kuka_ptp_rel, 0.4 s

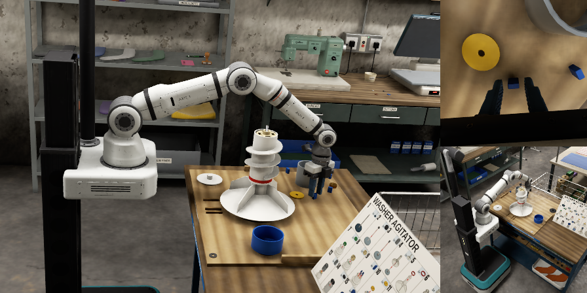R joints 1 63 64 0 53 59, 753 -15 40, 0 1 -100, 87 49 0, 31. Torso joints 513. Base. Camera 88 -1752 917, 16 91 -37, 99 -13 9

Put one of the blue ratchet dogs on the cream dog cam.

PTP_REL {A1 0.00, A2 0.05, A3 0.00, A4 -0.13, A5 -0.08, A6 0.23}
GRIP(9.4)
